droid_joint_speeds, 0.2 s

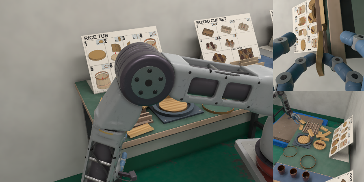R joints -9 67 96 -67 97 -12, 782 -158 21, -26 -97 0, 6 -2 -100, 63, tips 18 -39 147, 18 39 147, -18 10 146, -18 -10 147. Torso joints 360. Camera 723 543 562, -1 -90 -44, -100 4 -5

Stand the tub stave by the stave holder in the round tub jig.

[0.14, -0.60, 0.55, 0.09, -0.40, 0.04, 0.50, 0.000, 0.000, 0.000, 0.000, 0.000, 0.000, 0.000, 0.000, 0.000, 0.000, 0.000, 0.000, 0.000]
